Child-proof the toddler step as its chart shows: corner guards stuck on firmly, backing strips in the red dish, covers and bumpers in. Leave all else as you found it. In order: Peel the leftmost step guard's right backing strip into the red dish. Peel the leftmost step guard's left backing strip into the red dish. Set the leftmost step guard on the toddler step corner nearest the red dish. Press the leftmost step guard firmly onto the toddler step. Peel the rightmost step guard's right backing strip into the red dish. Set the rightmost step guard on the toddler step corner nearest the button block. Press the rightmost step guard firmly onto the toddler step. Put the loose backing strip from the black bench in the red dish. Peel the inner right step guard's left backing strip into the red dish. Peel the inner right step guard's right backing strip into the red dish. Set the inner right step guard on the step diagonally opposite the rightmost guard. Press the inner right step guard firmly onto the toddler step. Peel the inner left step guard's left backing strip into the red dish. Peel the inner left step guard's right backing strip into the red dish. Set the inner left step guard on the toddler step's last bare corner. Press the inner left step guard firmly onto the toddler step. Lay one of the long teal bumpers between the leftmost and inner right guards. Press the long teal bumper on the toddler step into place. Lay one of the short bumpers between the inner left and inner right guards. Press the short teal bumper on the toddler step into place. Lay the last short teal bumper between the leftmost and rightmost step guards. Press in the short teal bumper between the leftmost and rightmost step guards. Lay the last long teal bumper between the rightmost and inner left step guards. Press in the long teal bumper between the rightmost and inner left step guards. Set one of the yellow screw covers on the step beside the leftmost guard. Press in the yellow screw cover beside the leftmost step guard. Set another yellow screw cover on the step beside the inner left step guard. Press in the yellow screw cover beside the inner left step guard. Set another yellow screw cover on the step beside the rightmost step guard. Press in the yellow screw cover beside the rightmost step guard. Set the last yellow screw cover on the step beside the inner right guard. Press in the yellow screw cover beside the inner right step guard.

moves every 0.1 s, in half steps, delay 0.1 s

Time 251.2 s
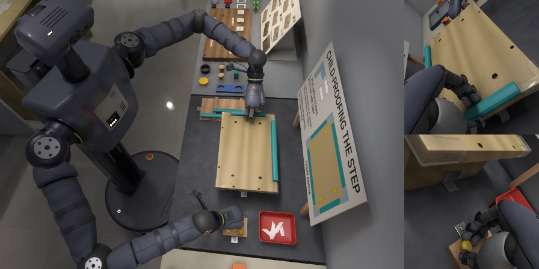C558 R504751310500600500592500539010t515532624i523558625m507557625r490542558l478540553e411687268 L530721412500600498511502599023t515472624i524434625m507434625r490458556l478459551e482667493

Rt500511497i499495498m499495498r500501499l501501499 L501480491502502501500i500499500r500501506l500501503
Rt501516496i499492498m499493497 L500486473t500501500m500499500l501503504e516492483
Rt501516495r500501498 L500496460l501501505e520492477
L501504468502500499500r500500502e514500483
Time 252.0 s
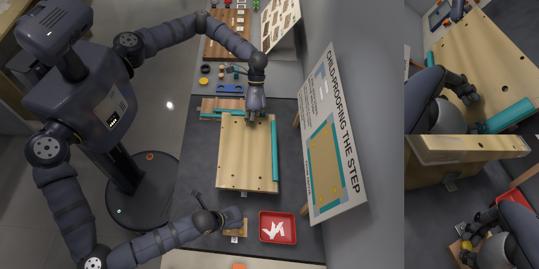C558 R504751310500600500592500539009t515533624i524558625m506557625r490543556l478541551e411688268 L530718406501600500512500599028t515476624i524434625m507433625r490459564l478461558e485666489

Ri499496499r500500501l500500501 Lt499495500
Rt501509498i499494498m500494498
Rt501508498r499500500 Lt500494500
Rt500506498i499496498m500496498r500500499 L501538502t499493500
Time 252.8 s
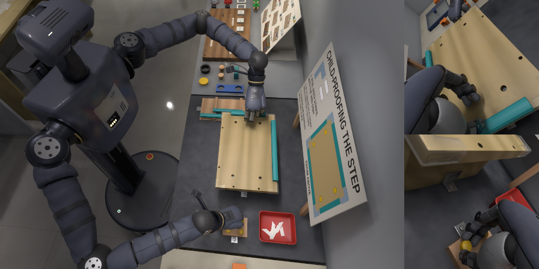C558 R504751310500600500592500539011t515532625i523558625m506557625r490542557l478541552e411688268 L529717406500600501512499599022t514470624i524434625m507433625r490459566l478461559e485666489

Rr500501499l500500499 L454470581t501503500
Rt500511497i499495498 L446522596
Rt500510497 L449568593t500503500
Rt500509497 L456590581
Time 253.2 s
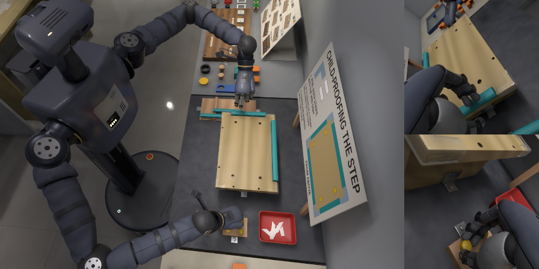C558 R504751310500600500592500539010t515533624i523558625m506557625r490543557l478541552e411688268 L519714424500600500512500599024t515472624i524434625m507433625r490459566l478461559e473662502

Rt500508498i499496499r500500499 L462604566
Rt500510498 L469608556
Rt500512497i499494498m499495498 L480594537
L490570522
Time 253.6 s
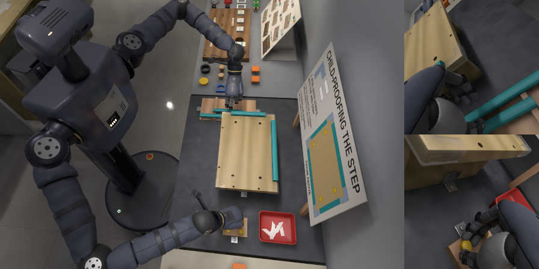C558 R504751310500600500592500539010t515532625i523558625m506557625r490543556l478541551e411687268 L511738438500600500512500599025t515473624i524434625m507433625r490459566l478461559e462661510

Rt500511497i499495498 L498538507
Rt500509498i499496499m500497499 L500514500
Rt500508498
hold
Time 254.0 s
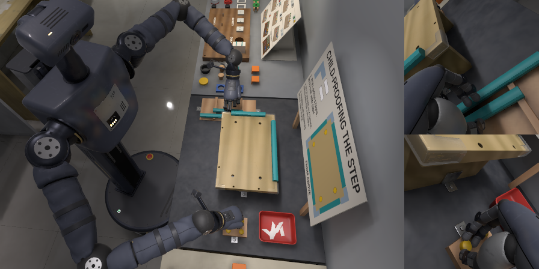C558 R504751310500600500592500539010t515532625i523558625m506556625r490543556l478541551e411687268 L510743439500600500512500599025t515473624i524434625m507433625r490459566l478461559e463662510

Rt500506498i500497499m500498499r500500501 L502502499
Rt499505499i500498499l501500501 L501516498500504500500
Rm500499499r500499502l501500502 L501530498
Rt500506499i499497499m500498499r500499502l501499502 L501534498e515508489
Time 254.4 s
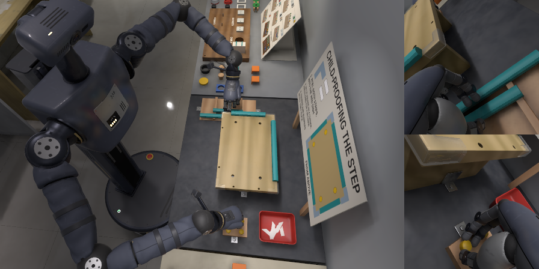C558 R504751310500600500592500539010t515532624i524558625m506557625r490543557l478541552e411687268 L510745439500600500514500599025t515473624i524434625m507433625r490459566l478461559e463663510

Rt500508498i499496499m500497499r500500501l500500501 L500528500
Rt500509498r500501499l500500499 L502514501502500499500
L502506506
Rt500508498l500501498 L502504508m499499501
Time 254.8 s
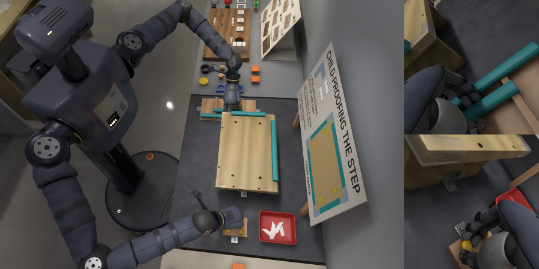C558 R504751310500600500592500539010t515533625i523558625m506557625r490543557l478541552e411687268 L510749440500600500514500599025t515473624i524433625m507434625r490459566l478461559e465664508

Rt499506498i499497499 L503502510m499499501
Rt499505499m500498499l501500500 L502502506m499499501
Ri500498499r500499501l501499502 L500504500
Rt499506499i500497499 L501508496
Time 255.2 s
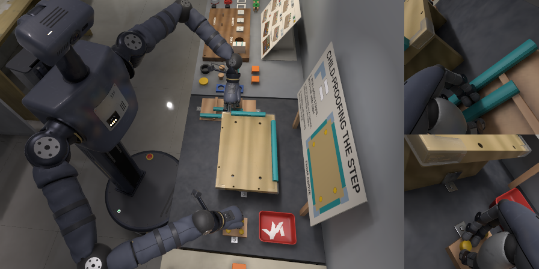C558 R504751310500600500592500539010t515532624i523558625m506556625r490543557l479541552e411687268 L510749441500600501514499599025t515473624i524433625m506433626r490459566l478461559e464664509

Rt500507498 L500512494
Lm501499500
Rt499505499 Lt500496500i500503500m501503500
Rt499506499i499496499m500497499 Lt500495500i500504500m501503501
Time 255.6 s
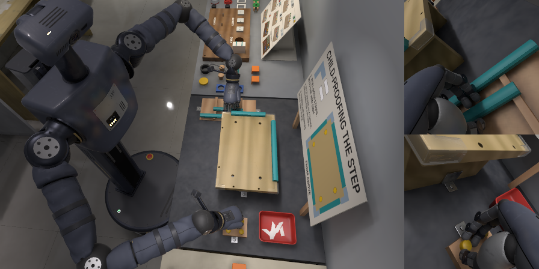C558 R504751310500600500592500539010t515533624i524558625m506557625r490542558l479541553e411687268 L510750440501600500514500599024t515473624i524434625m506436624r490459566l478461559e465664508

Rt500508498l500500499 Li500504500m500503501
Rr499501499l500501499 Lt500501500i500504500m500498501
Rt499507498 Lt500496499i499501500m500501500
Rt499505499i499497499m500498499 Lt501488497i499503499m500504498r500500498l501500499
Rr500500501l500499501 Lt502481494i499506498m500507497r500500497l501500497
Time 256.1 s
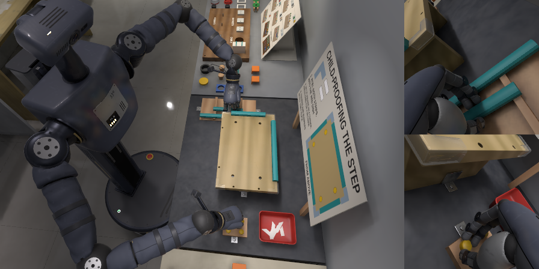C558 R504751310500600500592500539010t515533624i524558625m506557625r490543557l478542552e411687268 L510750440501600500514500599018t515470624i524438625m506438625r490460565l478461559e465664508

Rt499504499i499498499r500499501 Lt502480493i499508497m499509496
Rr500499502 Li499509497r500500497
Ri500498499l501500501 Lt502482494r500500497l501499498
Rt499506498i500496499 Lt502486496i499507498m500507498l501499498
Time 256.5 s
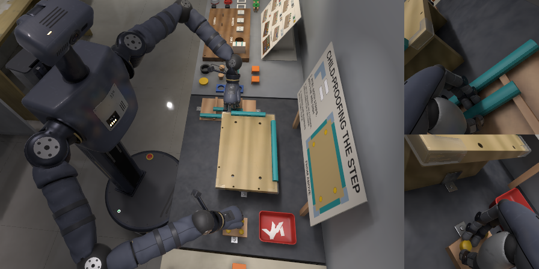C558 R504751310500600500592500539010t515532624i523559625m506557625r490542559l478540553e411687268 L510750440500600500514500599014t515468624i524438625m506439624r490460562l479461556e465664508

Rt500509498i499495499m500496499r500500499l501500500 Lt501491498i499504499m500505499r500500497l500500498
Rt500510497i499495498m500496498r500501498l500501498 Lt500495499i499502500m500503500r500499498l500499498
Rt500511497i499494498m500495498 Lt500496499m500502500r500499499l500499499
Rt500510497i499495498m500496498r500501498 L502508499t500498500i500501500m500501500r500500501l500500501
Rt500509498r500501498l500500499 L502504499t500500499i501500500m500499500
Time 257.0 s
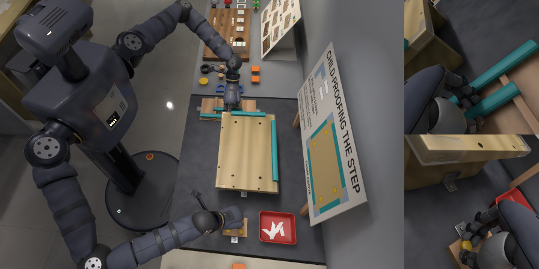C558 R504751310500600500592500539010t515533624i523558625m506557625r490542558l478542552e411687268 L510750440500600500514500599016t515469624i523438625m506439625r490459559l479459553e465664508

L502500501t500501500i501498500m500498500
L501494502t500502500i500496500m500496500
Ri499496499m500497499 L502482499t500502500
L501474498i500498500r500500501l501500501
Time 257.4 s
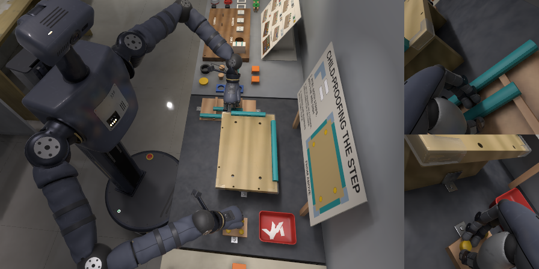C558 R504751310500600500592500539010t515532624i523558625m506556625r490543556l478541551e411687268 L510749441500600501514499599021t515471624i524435625m506436625r490459560l478460555e464664509

Rt499509498 L501480498m500499500r500500502l501501502
Rt499508498i500496499 Lt500501500m500499500r500500504l501501503
Rt499506498i500497499m500498499 L502500499i500499500r500500504
Rt499505499r500499501l501500501 Lr500500502l500500502
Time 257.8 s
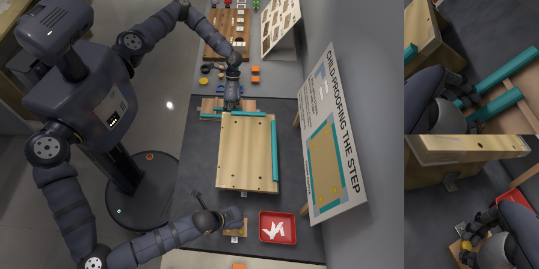C558 R504751310500600500592500539010t515532625i524558625m506557625r490543556l478541551e411687268 L510745441500600501514499599024t515472624i524434625m506434625r490460564l479461558e464663509

Rt499504499i500499499m500499499r500499502l501499502 L502500499m500499500r500500502l500500502
Rt499505499i499498499r500499503l501499503 L501488498
Rt500507498i499497499m500498499 L501478496
Rt500510498i499496499m500496499r499500500l500501500 L501484496
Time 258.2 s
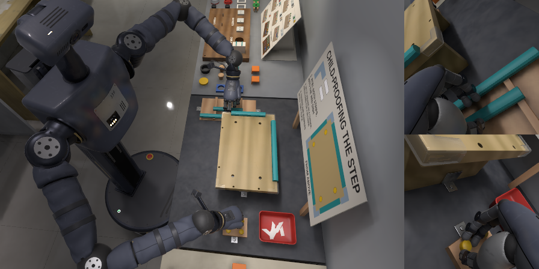C558 R504751310500600500592500539011t515532624i523558625m506557625r490542559l479540553e411687268 L510744440500600501514499599025t515473624i524433625m506433625r490460566l479461559e463662509

Rt500512496i499494498m500495498r500501498l500501498
hold
Rt500511497r500501498
Rt500510497i499495498m500496498l500500499
Rt500513497m500495498r500500499 L500500500
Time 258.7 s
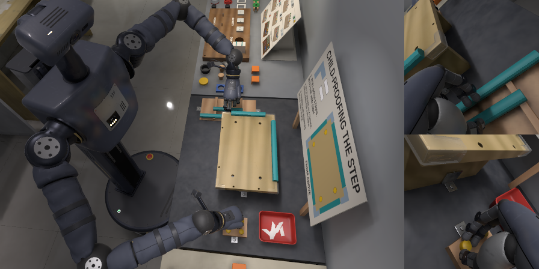C558 R504751310500600500592500539010t515532624i523558625m506556625r490543557l478541552e411687268 L510742440500600501514499599025t515473624i524433625m506433625r490460566l479461559e463662510

L501512502
Rt500514496i499494498m499495498r500500499 L502534506498500501500
Rt500512496 L502546506
Rt500510497i499495499m499496498 L501540502
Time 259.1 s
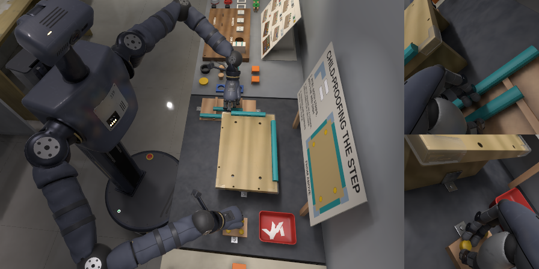C558 R504751310500600500592500539010t515533624i523558625m506557625r490543556l478541551e411687268 L510747441500600500514500599025t515473624i524433625m506433625r490460566l479461559e463663509

Rt500509498i499496499 L502528499
hold
Lt500495500i500505500m500503501
Rt500507498m500497499
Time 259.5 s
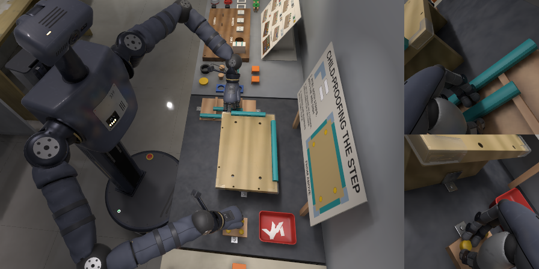C558 R504751310500600500592500539010t515533624i523558625m506557625r490543556l478541551e411687268 L510750441500600499514501599024t515473624i524433625m506435624r490460566l479461559e464664509

Rt499506498i499497499m500498499 Li500505500
Rr500500501l501500501 Lt501500500i500501500m500499501
Rt499506499r500499502 Lt501493498i499504499m500502499r500500499l500500499
Rt500509498i500496499m500497499 Lt502486495i499507497m500506497r500500497l500500498
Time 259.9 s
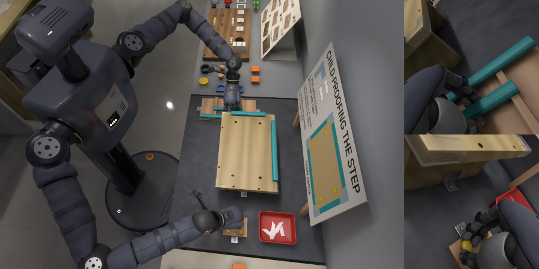C558 R504751310500600500592500539010t515532624i523558625m506556625r490543556l478541551e411687268 L510751441500600499514501599019t515470624i524437626m506436625r490460566l479461559e465665508

Rt500512497i499494498m500496498r499500500 Lt502481493i498510496m499509496l501500497
Rr500501499l500500499 Lt502482494r500500497
Rt500510497i499495498 Li498510497r500500497l501499497
Rt500509498i500496499m500497499r500501499
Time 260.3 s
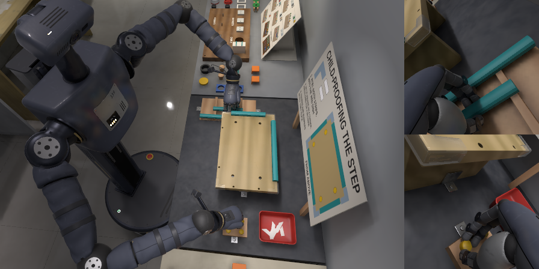C558 R504751310500600500592500539010t515532624i523558625m506556625r490543557l478541551e411687268 L510751441500600500514500599015t515468624i523438625m506438624r490460562l479461556e465665508

Lr500500497l500500498
Rt499508498 Lr500500497l500500498
Rt499507498m500498499
Rt499505499i499498499r500499501l501500501 L502490499
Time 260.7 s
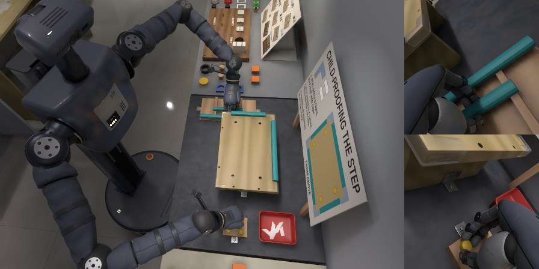C558 R504751310500600500592500539010t515532624i524558625m506556625r490543556l478541551e411687268 L510751441500600500514500599015t515468624i523438625m506438624r491460559l479460554e465665508

Rt499504499i499499499m500499500r500499502l501500502 L502470499t501483494r499499498l500499498
Rr500499503l501499503 L502442501499504498500
Rt499505499r500499502 L504414505501510496500
Rt500508498i499496499m500497499 L512394505501518491500
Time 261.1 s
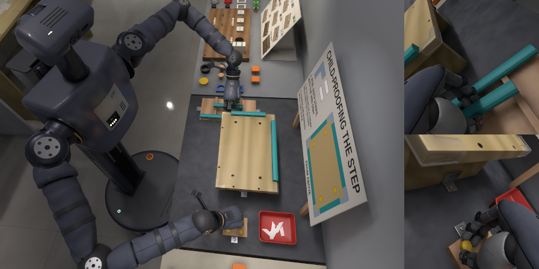C558 R504751310500600500592500539011t515532624i523559625m506557625r490542559l479541553e411687268 L510742441501600499516500599015t514468623i523438625m506438624r490459557l479459552e463662510

Rt500509498m500497498r500500499l500501499 L522380497504528484500r500498499l500499499
Ri499495499m500496498r500501498l500501498 L535382477504532478500
Rr500501497 L544394447503528474500
Rm500497499l500501498 L546414417499520477500e558506463
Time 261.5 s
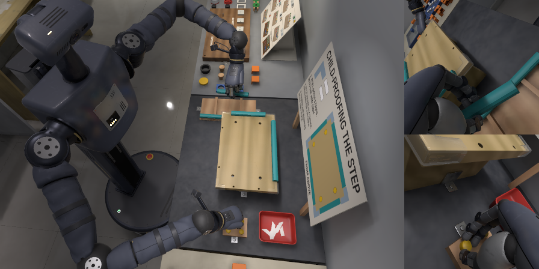C558 R504751310500600500592500539010t515533624i523558625m506556625r490542558l478541553e411687268 L516718439515599500534495594015t514468623i523438625m506438624r490457556l478458551e461658511

Rt500507498i500497499m500498499 L545432394499510482500
Rt499506498l501500500 L541450381496502487500
Rt499505499i500498499m500499500r500500501l501499501 L532464373495496491500
Rr500499502l501499502 L525474369494490495500
